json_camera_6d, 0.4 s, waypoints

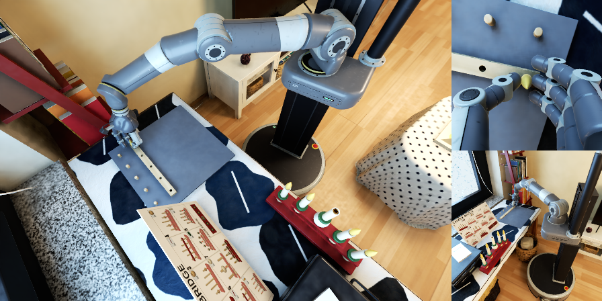R -427 -37 944, -11 65 75, -80 -51 32, 15, tips 0 -20 176, 30 15 178, 0 18 178, -30 15 178. Base. Camera 831, -4 -50 -87
{"arm": {"position": [-0.427, -0.037, 0.944], "rotation": [-0.591, 0.565, -0.575, -0.799, -0.507, 0.323], "gripper": 0.015, "thumb": [0.000, -0.020, 0.176], "index": [0.030, 0.015, 0.178], "middle": [0.000, 0.018, 0.178], "ring": [-0.030, 0.015, 0.178]}, "base": [0.000, 0.000, 0.000]}

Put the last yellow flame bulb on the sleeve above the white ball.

{"arm": {"position": [-0.427, -0.046, 0.928], "rotation": [-0.591, 0.566, -0.575, -0.799, -0.507, 0.322], "gripper": 0.000, "thumb": [0.000, -0.017, 0.175], "index": [0.030, 0.015, 0.178], "middle": [0.000, 0.014, 0.178], "ring": [-0.030, 0.016, 0.178]}, "base": [0.000, 0.000, 0.000]}
